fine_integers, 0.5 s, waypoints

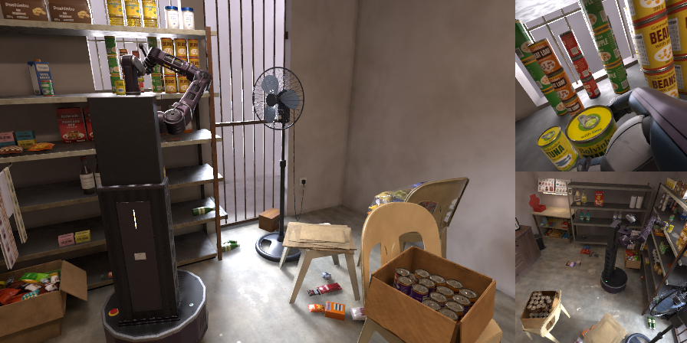R 465 61 1385, 28 84 -46, 95 -31 0, 46, tips 13 13 105, 20 72 107, 5 71 105, -9 36 47, -18 35 43. Base. Camera -1361 -369 1348, 95 -12 -30, -13 -99 -1
46468,6093,138539,-18340,-13301,-11150,4583,1313,1273,10468,2006,7154,10724,540,7078,10550,-871,3635,4713,-1819,3471,4299,0,0,0

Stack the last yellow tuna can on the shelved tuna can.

51229,14211,141484,-18429,-13213,-11196,3113,1369,3975,9774,2023,6786,10732,487,4798,9869,-900,3581,4661,-1762,3392,4360,0,0,-1
